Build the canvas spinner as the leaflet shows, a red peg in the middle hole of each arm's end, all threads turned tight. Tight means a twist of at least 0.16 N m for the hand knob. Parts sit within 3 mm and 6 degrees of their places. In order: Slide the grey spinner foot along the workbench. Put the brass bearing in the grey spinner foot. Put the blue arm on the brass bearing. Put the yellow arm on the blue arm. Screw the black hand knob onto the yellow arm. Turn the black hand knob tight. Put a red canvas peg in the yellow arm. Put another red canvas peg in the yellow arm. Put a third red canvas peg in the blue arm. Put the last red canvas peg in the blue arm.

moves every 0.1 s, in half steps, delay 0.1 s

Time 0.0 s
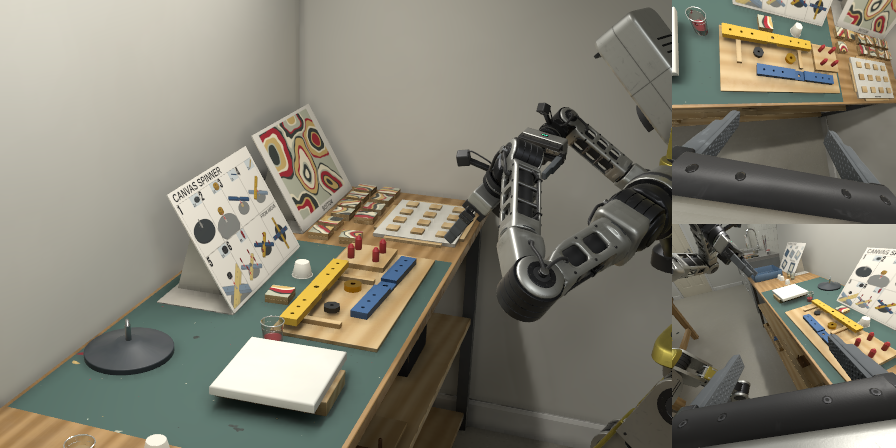C521 R613657745438534429423489563110e702677758 L565658653465578552560476576110e577650562

hold
B500500502
B501500507
B501500514
B501500522
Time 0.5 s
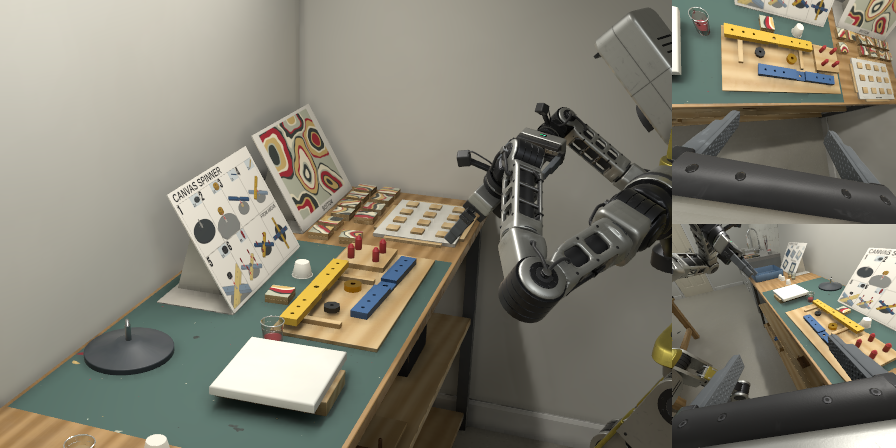C521 R612657744439534429422489562110e701677758 L565658651464578551559476577110e578650561

B502500530
L501500498 B503500537
R498500499 B503500543
B503500549
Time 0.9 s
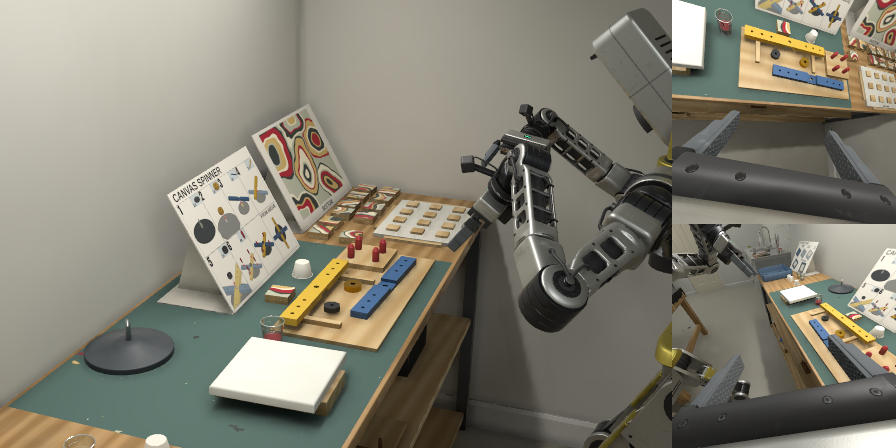C521 R602657738446534423417489554110e690677760 L564658641460578548552476582110e585651553

L501500498 B504500555
R498500499 B505500561
B505501566
B505501570
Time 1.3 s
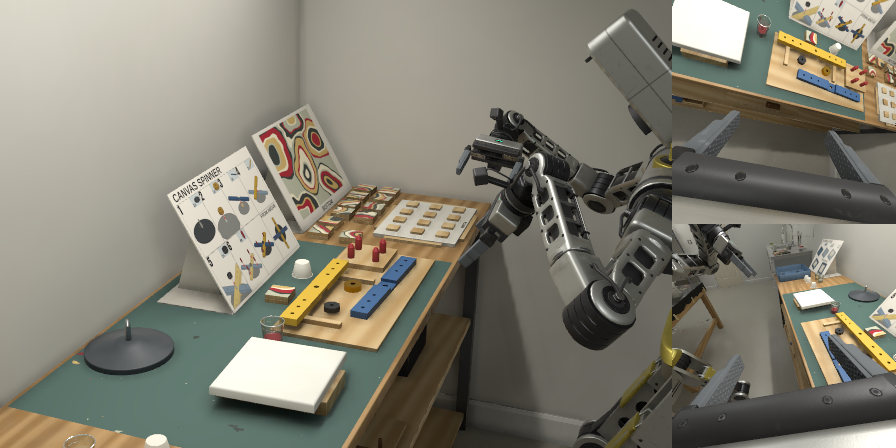C521 R585657724460534415409489539110e670677761 L565658623452578540537476590110e599651541

R501500498 B505500574
B505500578
L500500500 B505500581
B506501583
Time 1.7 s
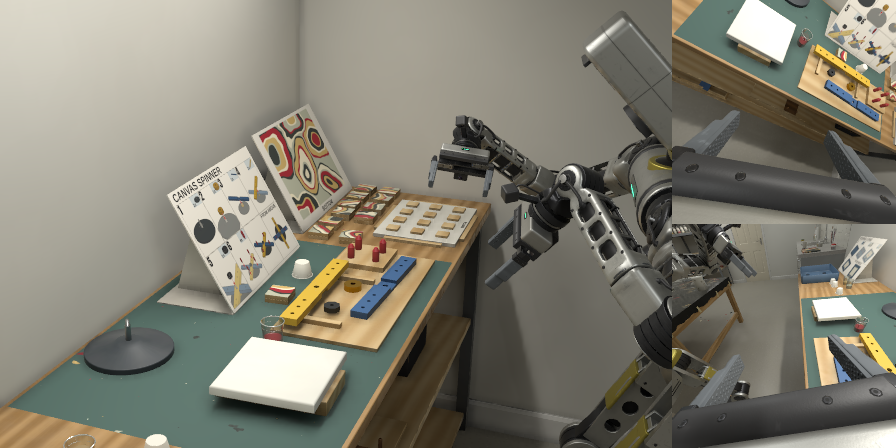C521 R568657702480534408402489518110e643677758 L571658599444578529516476596110e622651527

L501500498 B506501585
B506501585
B506500585
B506500585
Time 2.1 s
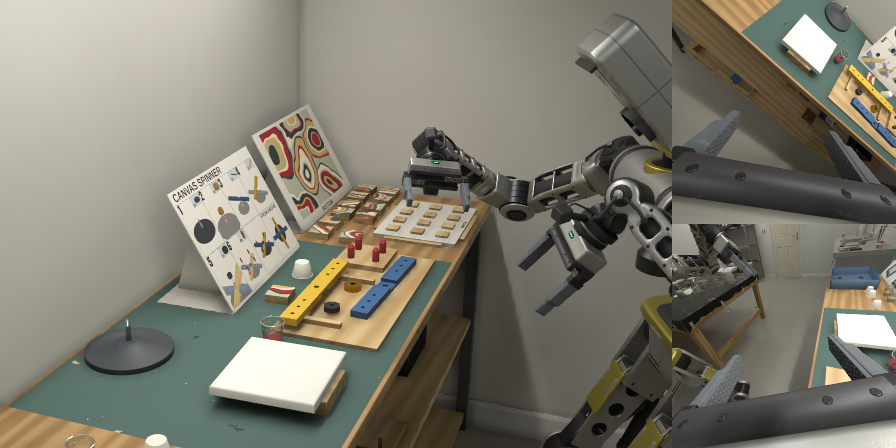C521 R555657674503534406401489493110e614677746 L583658574439578514492476597110e650652518

B506500585
B506501583
B506501580
B505500577
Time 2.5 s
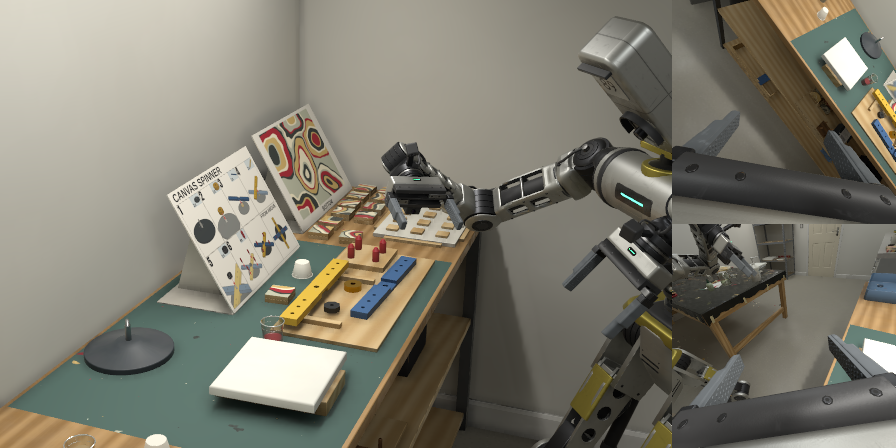C521 R549657644526534410406489468110e588677728 L601658554437578498468476592110e680652516

B505500574
B505500570
B505500565
B504500560
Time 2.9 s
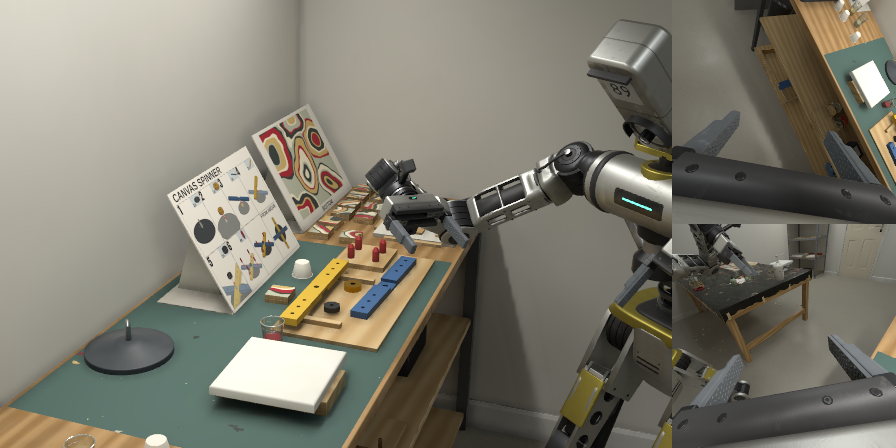C521 R550657617545534418415489449110e570677708 L621658541439578485449476583110e707652521

B504500554
L500500500 B503500548
L498500499 B503500542
R499500502 B503501535
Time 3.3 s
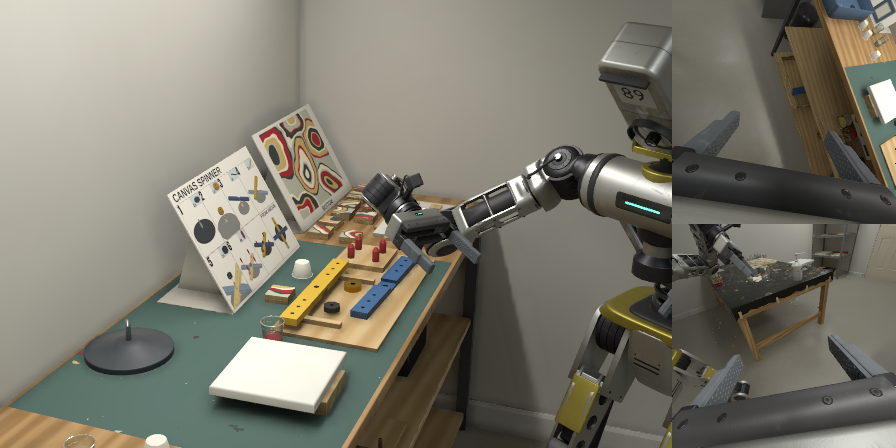C521 R555657598557534426424489436110e559677690 L636658534442578476437476574110e725652528

B502501528
B501500521
L499500502 B501500514
R499500504 B501500507
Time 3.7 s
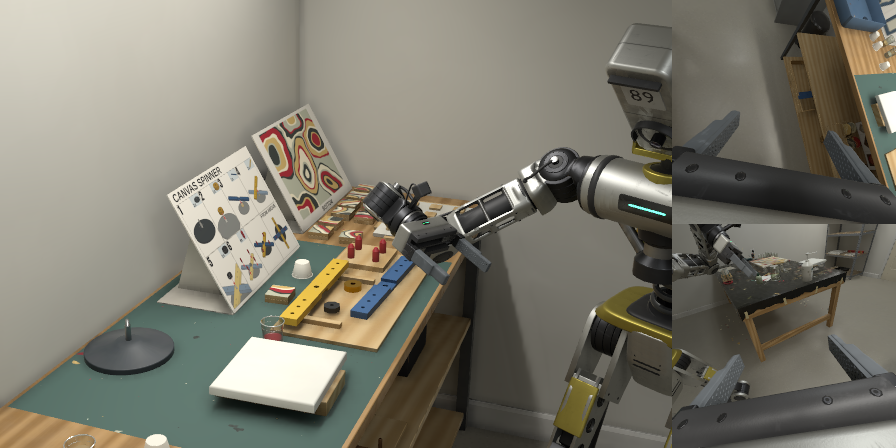C521 R558657589563534430429489430110e555677680 L644658532444578471431476569110e735651533

L498500499 B505500501
B515500499
B528500500
B540500500
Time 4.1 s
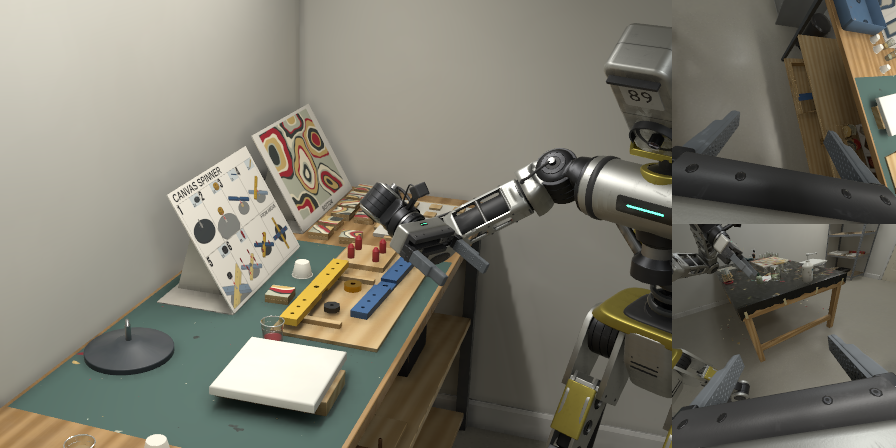C521 R555656587563534431429489430110e553677677 L642657529444578471431476568110e734651532

B549500500
B557500500
B563500500
B566500500
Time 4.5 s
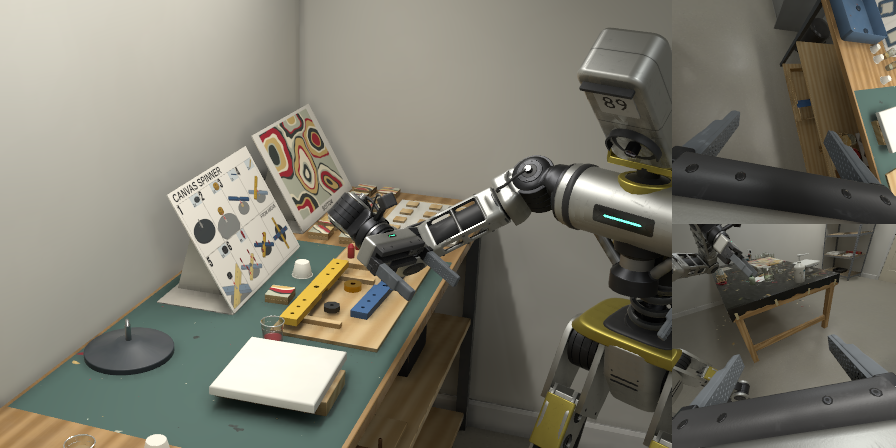C521 R539657572563534431429489430110e538677664 L626657514444578471431476568110e720651519

B565500500
B562500500
B557500500
B550500500
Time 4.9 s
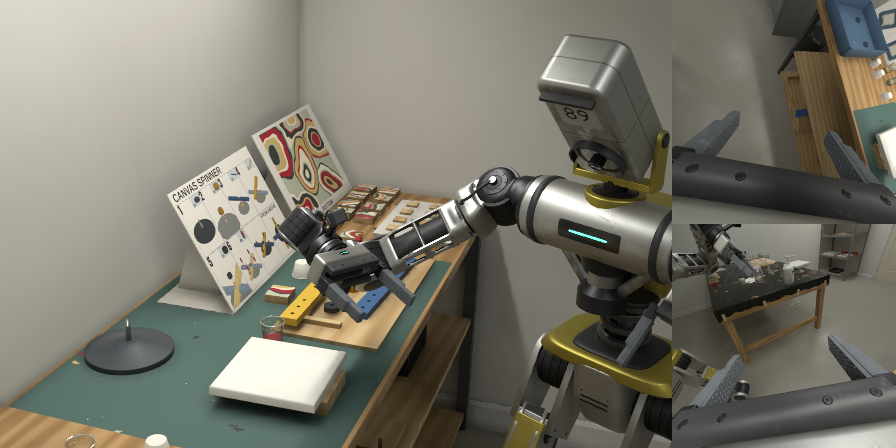C521 R519657553563534431429489430110e518677645 L605658496445578471431476568110e699651500

B541500500
B529500500
B517500500
B506500499
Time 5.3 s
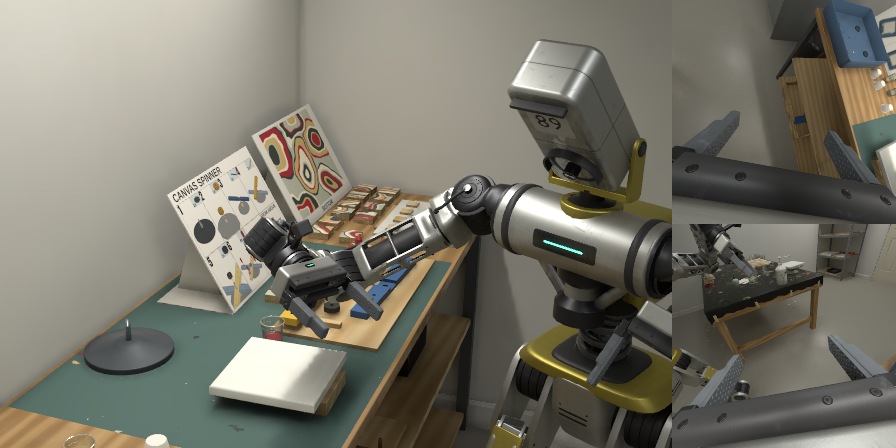C521 R507657542563534431429489430110e504677633 L593658485445578471431476568110e686650488

B500500496
B499500492
B500500486
B502500481
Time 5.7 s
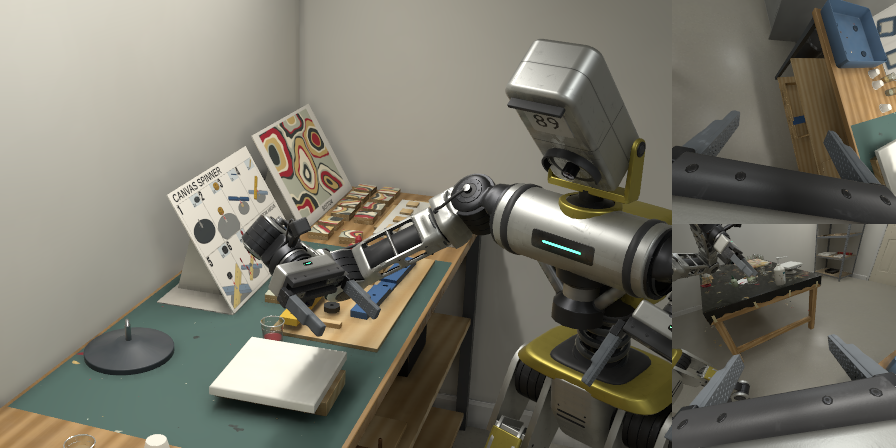C521 R506657544562534430428489431110e504677633 L591657485444578472432476569110e683650486

B502500476
L497500501 B502500472
B502500467
R499500502 B503500462
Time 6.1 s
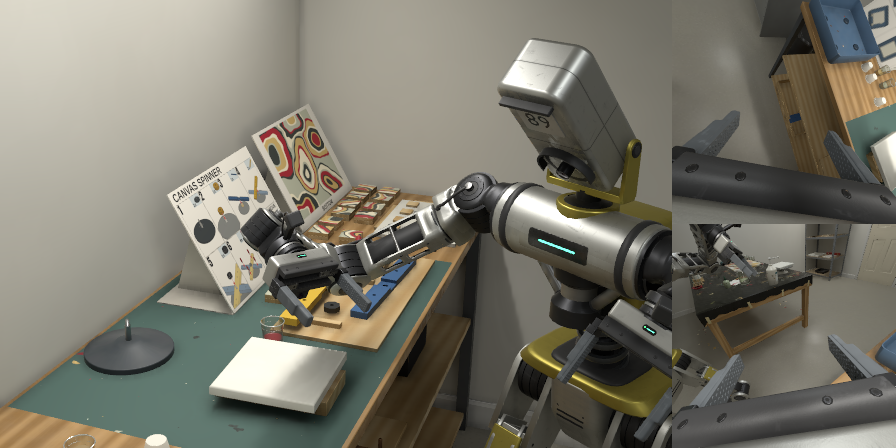C521 R502657552557534425423489437110e506677640 L582658487442578476437477574110e675650481

B503500458
B503499454
B503499449
B504500445
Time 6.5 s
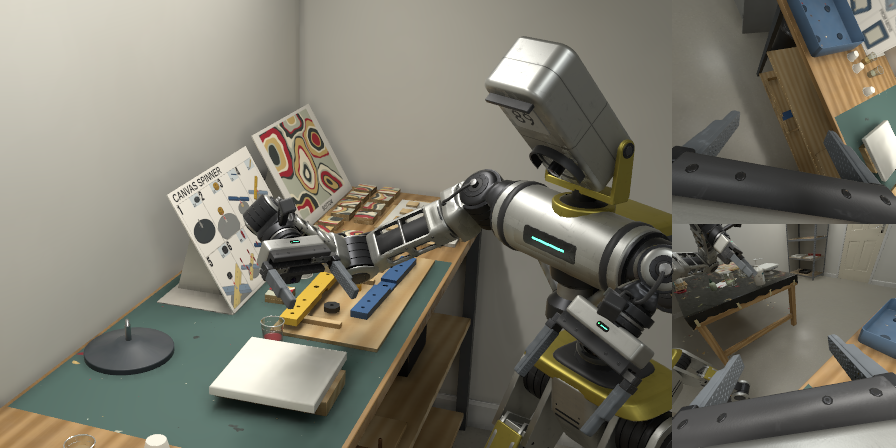C521 R496657566547534419416489447110e511677652 L567658491440578484448476582110e660649474

B504500441
R500500500 B504500437
L499500502 B504500434
B504500431
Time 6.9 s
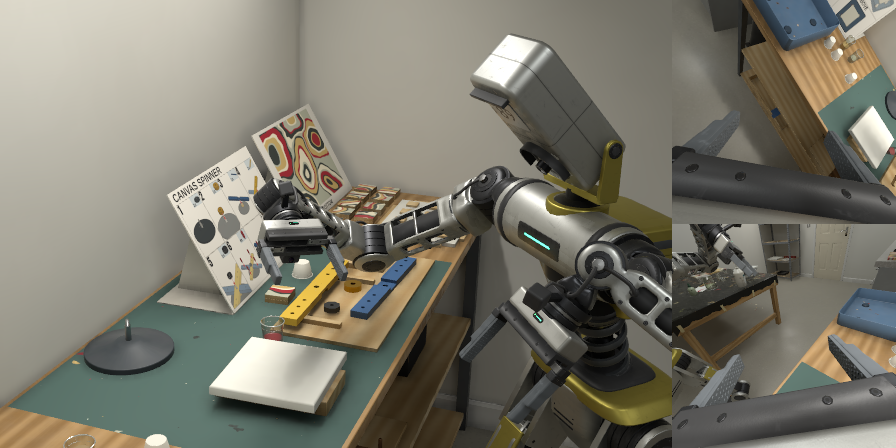C521 R491657587531534411408489463110e521677668 L548658500438578495463476590110e637650467

B504500428
B505499425
B505499422
B505500420
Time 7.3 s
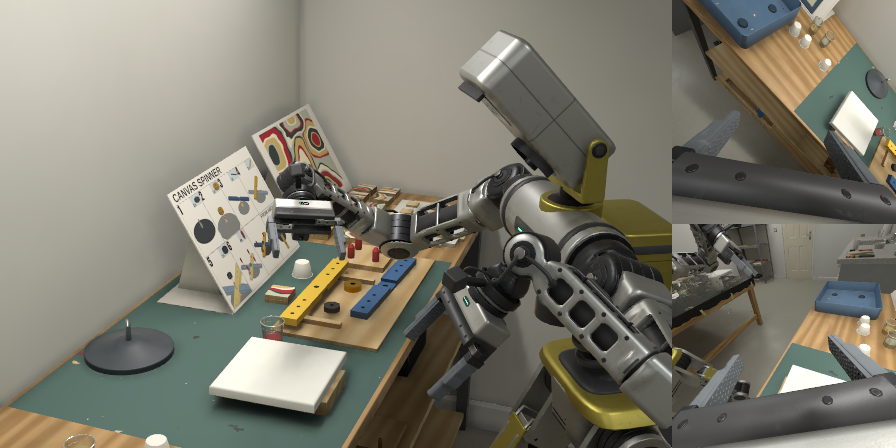C521 R490657613511534407402489484110e537677685 L527658516438578508483476596110e607649464

B505500418
L500500500 B505500416
R499500502 B505499414
B505499413
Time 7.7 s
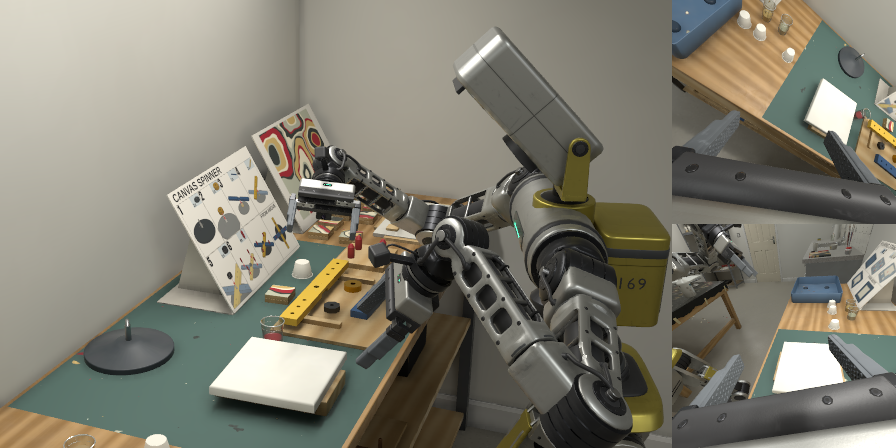C521 R496657641488534407401489509110e559677700 L508658538442578523507476597110e573649468

B506500413
B506500412
B506500412
B505499412
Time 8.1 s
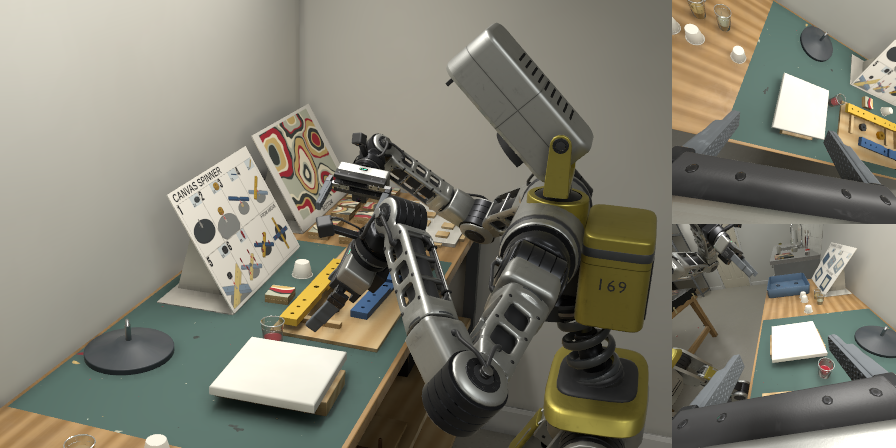C521 R509657669464534413407489534110e586677709 L494658566450578538532476592110e540649481

B505499412
B505499412
B505500413
B505500414
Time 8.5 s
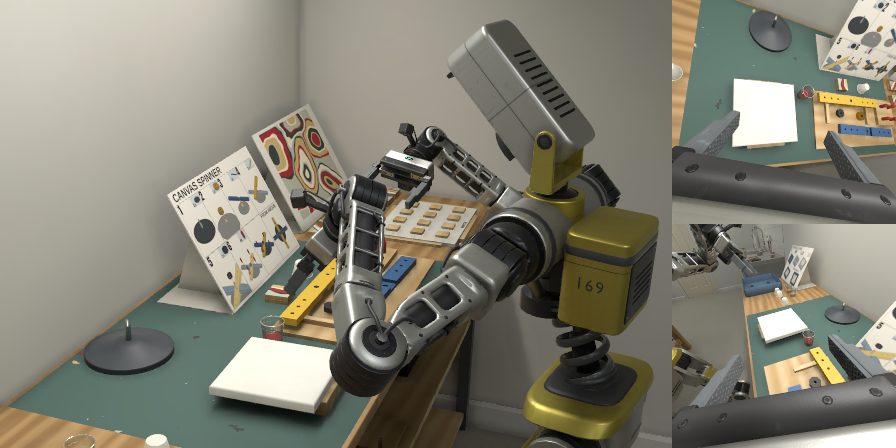C521 R530657693443534425419489557110e614677712 L489658597462578549555476580110e510649504

B506500416
B506500418
B505500419
B504499421
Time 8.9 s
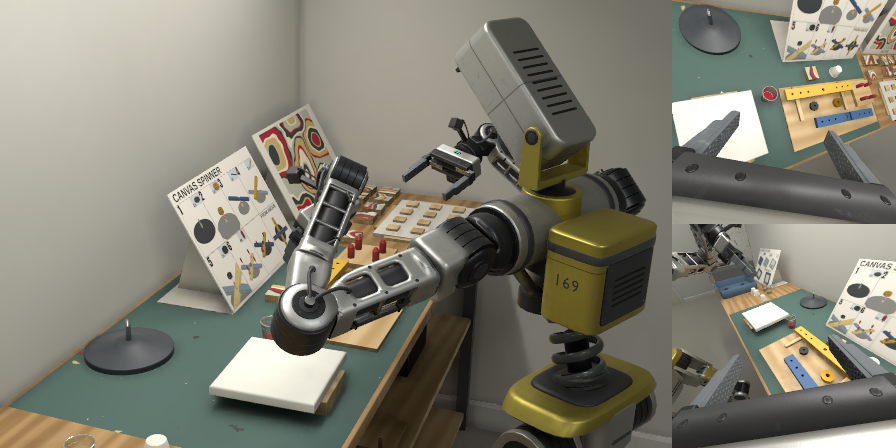C521 R554657709426534442435489575110e641677707 L491658627475578557573476564110e489649531

B505499424
B505500427
R498500499 B504500430
B504500433
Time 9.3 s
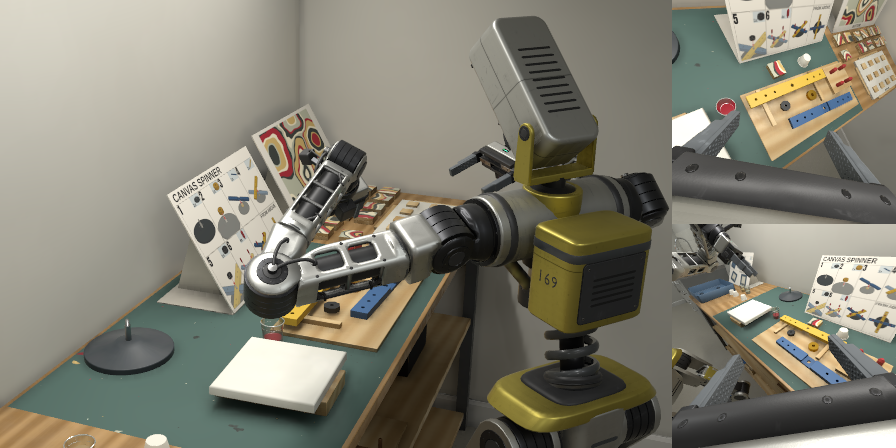C521 R579657718415534460454489588110e664677697 L499658653488578561585476546110e475649560

B504500436
B504500439
B504499444
B503499448
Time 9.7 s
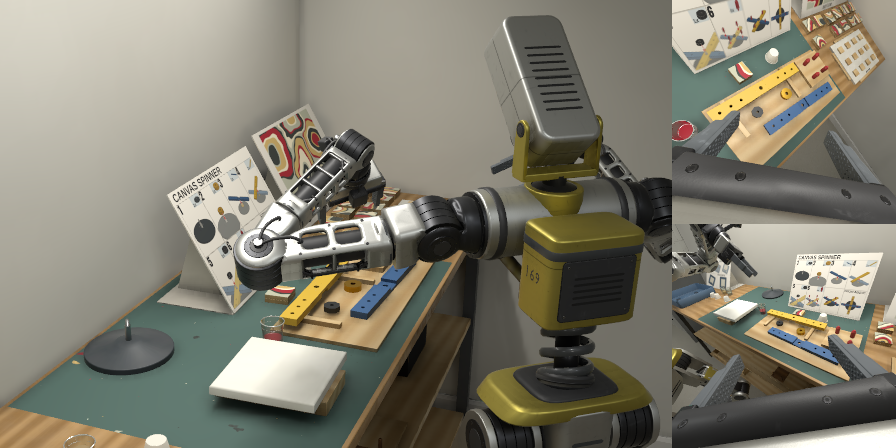C521 R601657722409534476471489595110e680677684 L510658672500578562593476529110e469649586

B503500452
R498500499 L498500499 B502500456
L498500499 B502500461
B502500465
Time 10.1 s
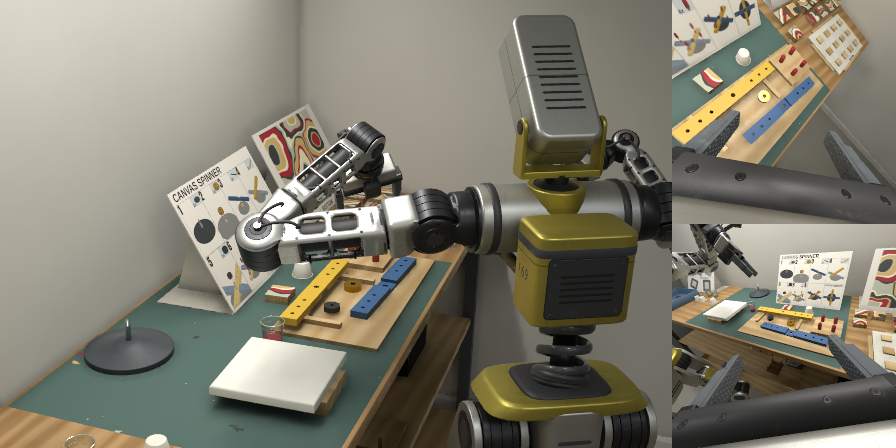C521 R618657721407534489484489598110e691677673 L521658685509578562596476516110e469649607

B502500470
B502500475
B502500480
L498500499 B501500484
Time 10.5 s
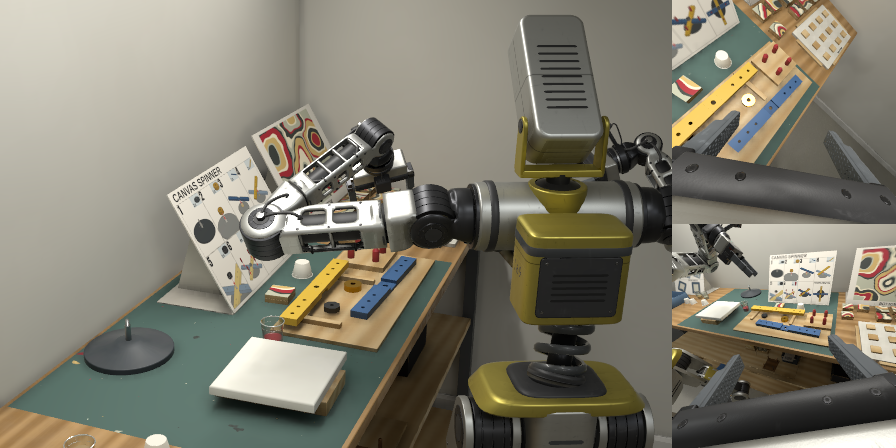C521 R628657720406534497493489599110e697677665 L528658692514578561597476508110e470649619

R497500501 B500500490
B500500495
hold
L500500500
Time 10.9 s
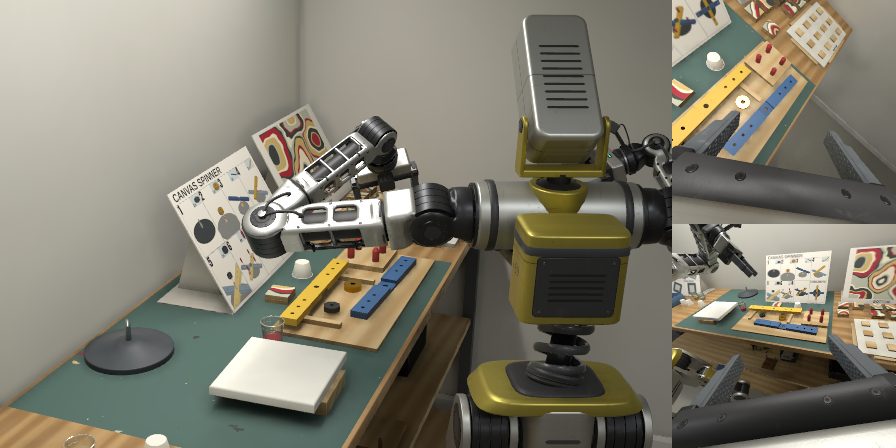C521 R631657720406534499495489599110e699677662 L530658694516578561597476505110e470650624

hold
hold
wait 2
L499498502
L497496508503496499500
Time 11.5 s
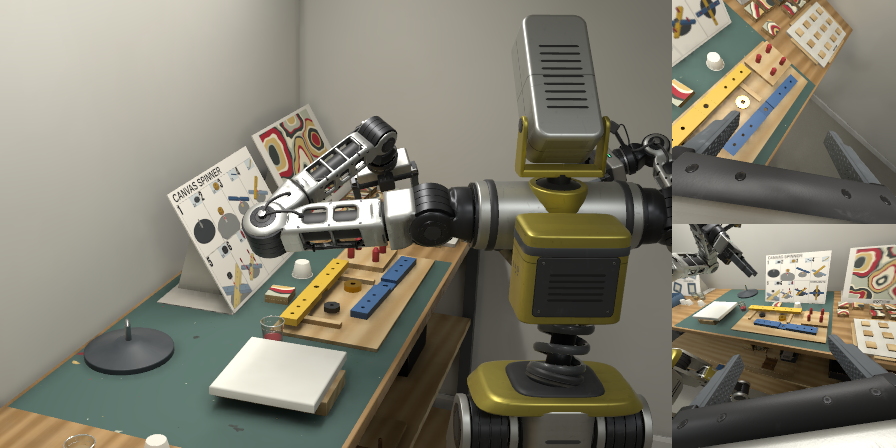C521 R631657720406534499495489599110e699677662 L530658694516578561597476506110e470650624

L497492516508492496500
L494486523513488494500
L490480528515484492500
L488476536518480491500e497478495
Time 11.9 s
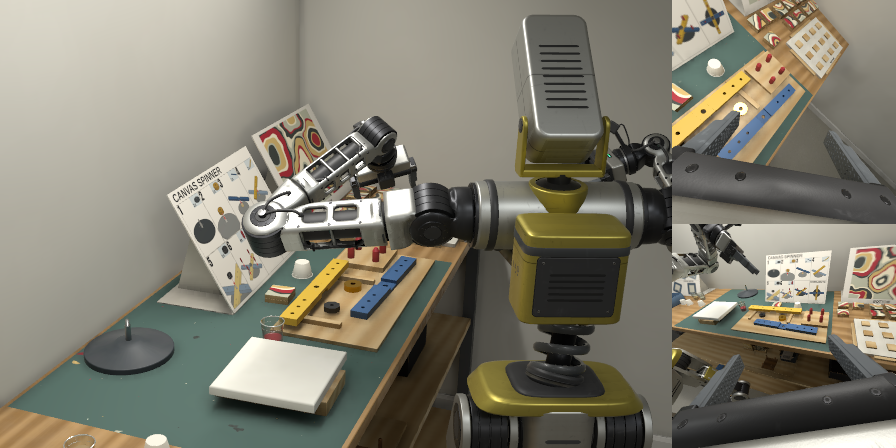C521 R631657720406534499495489599110e699677662 L529655698514573566596473510110e470650624

L486470542522478491500e494476492
L485462545527478488500e497482495
L484454547532478486500e498482493
L483448549535480484500e497478491
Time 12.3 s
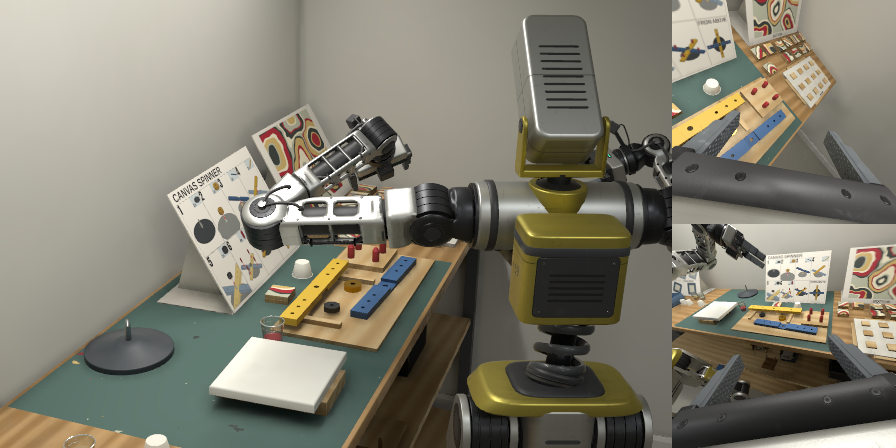C521 R631657720406534499495489599110e699677662 L526648707507560580591462520110e470646623

L484444547537482485500e498472493
L483434545539484484500e499474491
L486428542544488483500e498474487
L490428535544494481500e498470487
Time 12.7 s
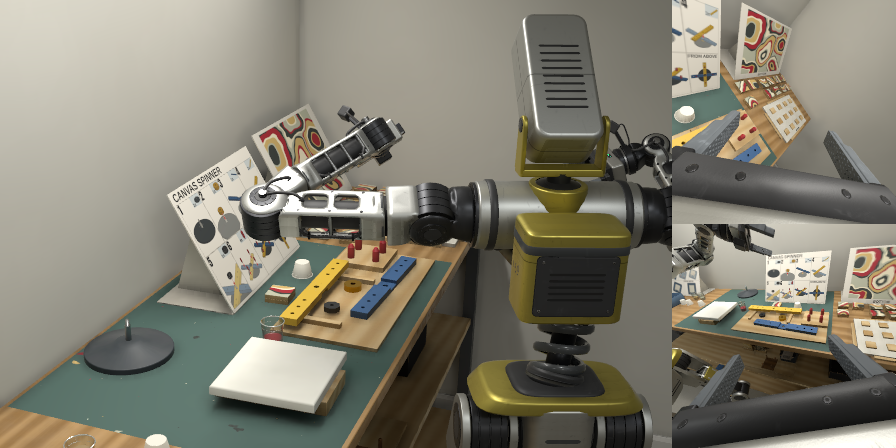C521 R631657720406534499495489599110e699677662 L522635717502535594583447518110e469641621

L497426528544500483500e499468485
L504426520543506485500e498470480
L511432510542512489500e501470479
L518442502537518491500
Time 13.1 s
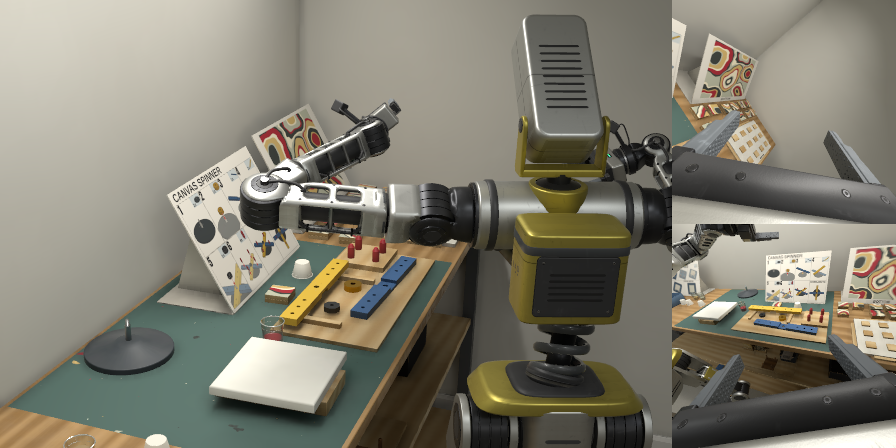C521 R631657720406534499495489599110e699677662 L522620722506503600576434498110e469634618

L523456495529524495500
L527472490521528501500e503472467
L529492484513532504500e507468467
L529514482502532507500e507470467
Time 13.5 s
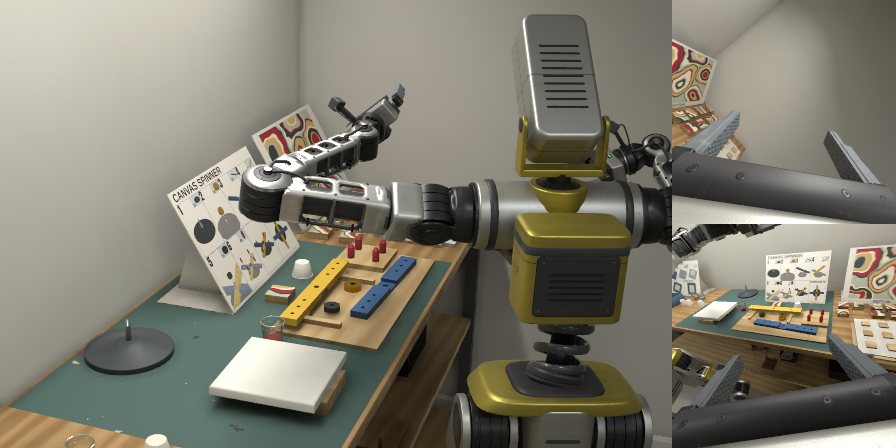C521 R631657720406534499495489599110e699677662 L527612721523484596571436472110e470628612

L524534479492530512500e508474465
L514556477482528515500e508478463
L498576476471522518500e511480461
L482594473462514519500e512482460
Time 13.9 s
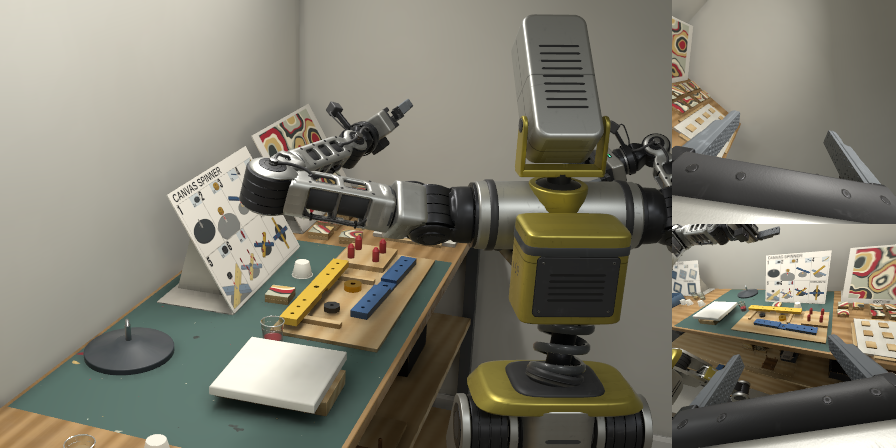C521 R631657720406534499495489599110e699677662 L531621716544495589570439462110e471623605

L464604469456506519500e514480458
L444612466451496521500e513484460
L422614461447488520500e514488458
L405614455447478520500e515490461
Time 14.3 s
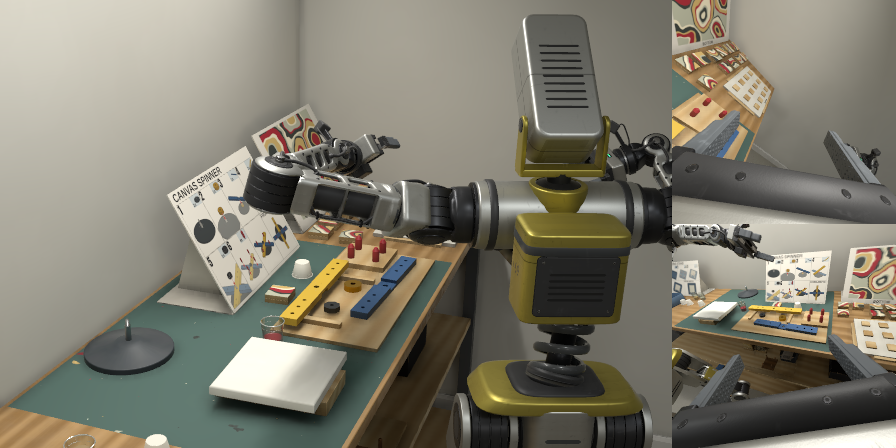C521 R631657720406534499495489599110e699677662 L522644709544531584578440481110e474619596

L393608447447470520500e515494461
L383598439449462519500e517492463
L376588431453456520500e517494461
L372576423458450519500e518496466
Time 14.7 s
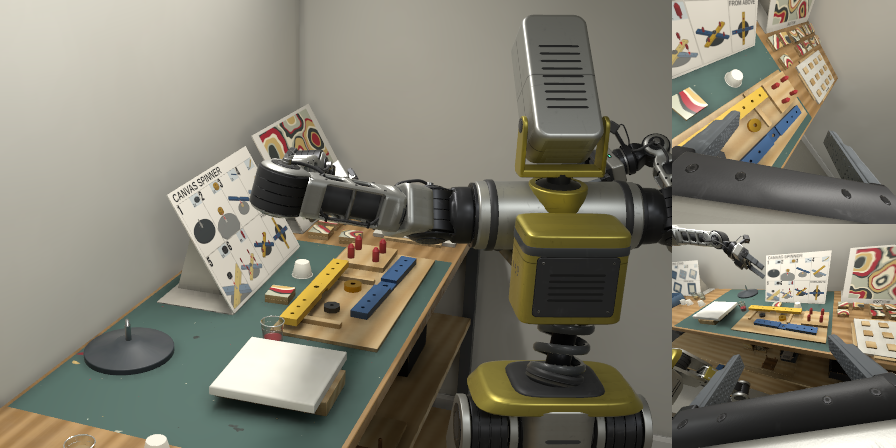C521 R631657720406534499495489599110e699677662 L498666697519565573585451522110e477618588

L373562419464448519500e517500468
L380550417468448519500e516498472
L390538414472448520500e515500475
L400528416477450520500e513504475
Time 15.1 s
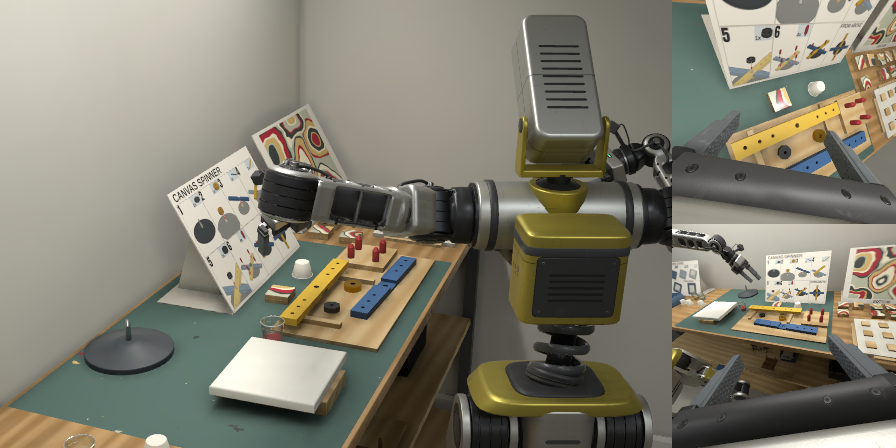C521 R631657720406534499495489599110e699677662 L472679680484583554573473562110e481618580

L409518419482454517500e512506477
L421512423486458516500e513504479
L433508429488462517500e511506480
L446504440490466516500e508502488
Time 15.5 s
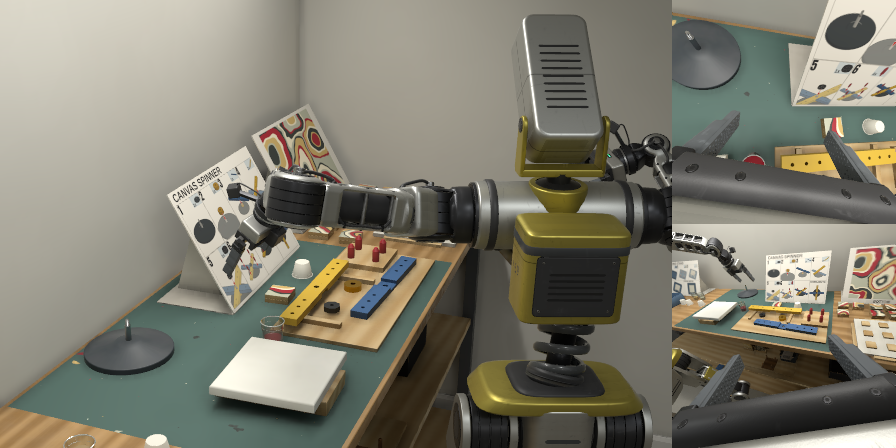C521 R631657720406534499495489599110e699677662 L454683662458584534551491586110e484619575

L456502449494472513500e507500492
L466500457495478509500e508500490
L477498469496484507500e503506492
L486500480496490505500
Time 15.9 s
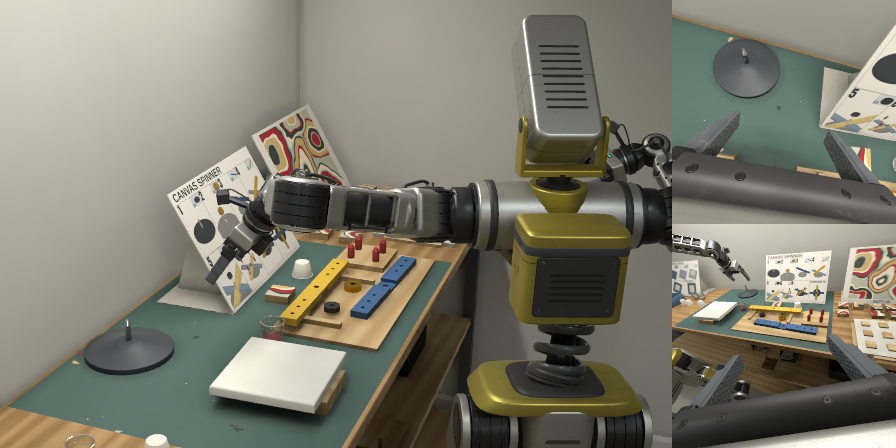C521 R631657720406534499495489599110e699677662 L445683652446582520533499594110e486619572

hold
hold
L498500499500500500494
L484508497
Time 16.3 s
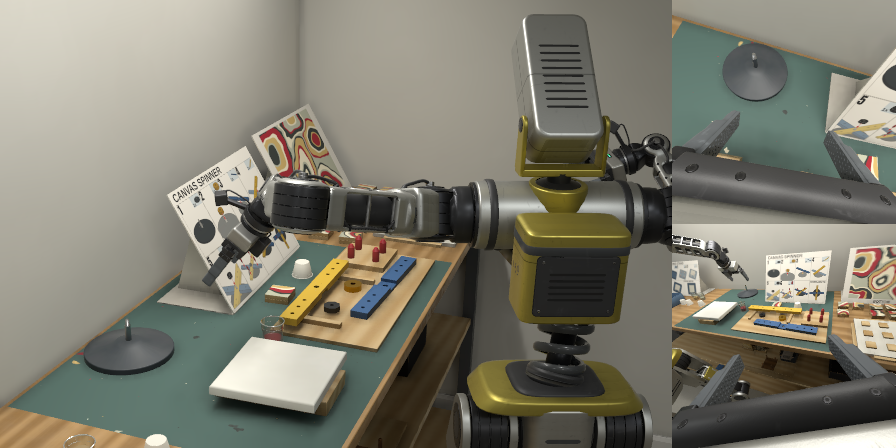C521 R631657720406534499495489599110e699677662 L443683650444581518531500595109e486620572

L467518493500498500489
L445532488500494500500
L430542483500492500487
L418548481500492500500
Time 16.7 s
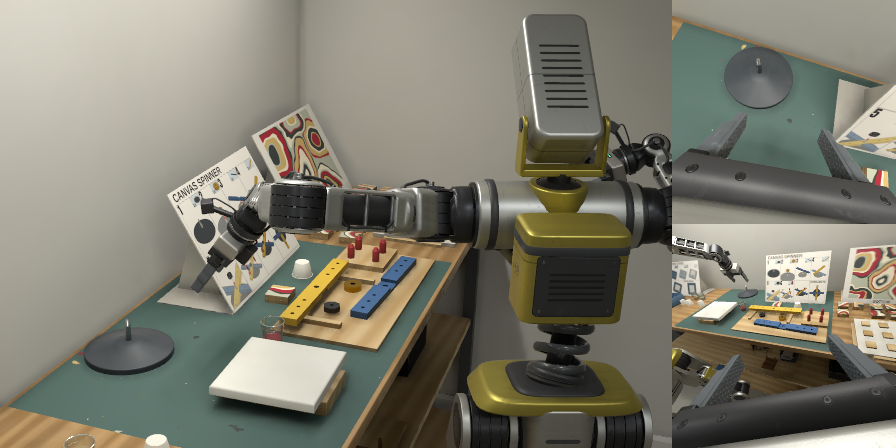C521 R631657720406534499495489599110e699677662 L435688648444581516528500596081e485620573

L414550479502492501487
L412550479502492501500
L412550479499492502492
L417548483499492502500
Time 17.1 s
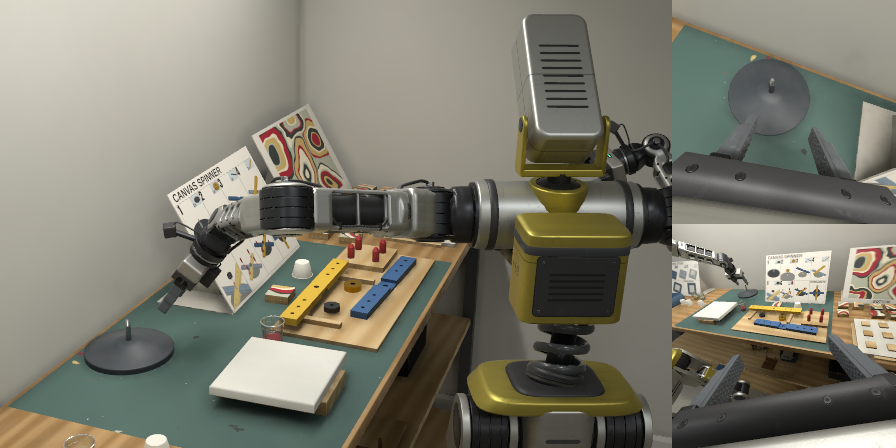C521 R631657720406534499495489599110e699677662 L416698643443581513522500598059e481624578

L426548488500494500497e477528537
L437546493500496500500e479528537
L447542501e480526540
L461534504
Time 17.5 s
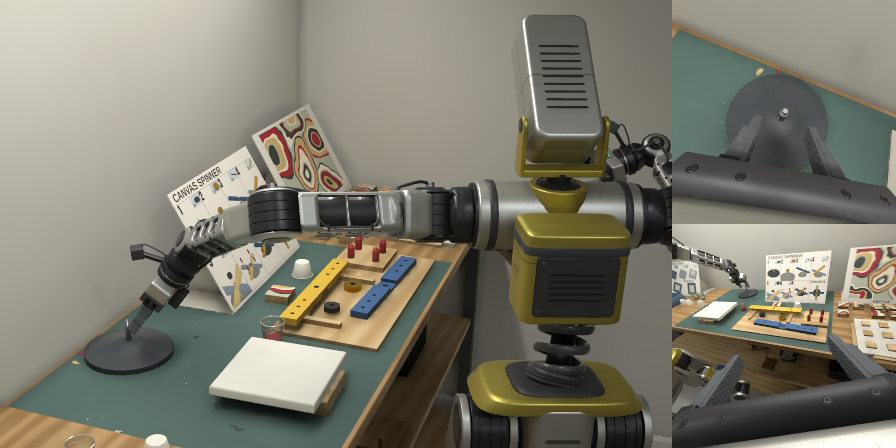C521 R631657720406534499495489599110e699677662 L401709641442581511518500598056e475629586

L473526504
L486514504502498501500
hold
L500500500
